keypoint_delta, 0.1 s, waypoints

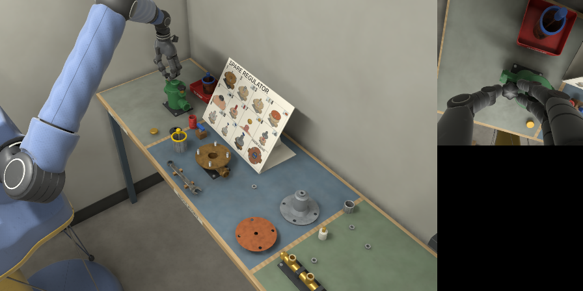R -254 1081 1639, 0 100 -1, 78 -1 -63, 27, tips 0 -26 177, 15 23 178, -15 23 178. Base. Camera 1233, -2 68 73, 100 2 0

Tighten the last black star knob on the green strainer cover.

R500500500516500489482500512t500542477i500471486m500470486 B500500500
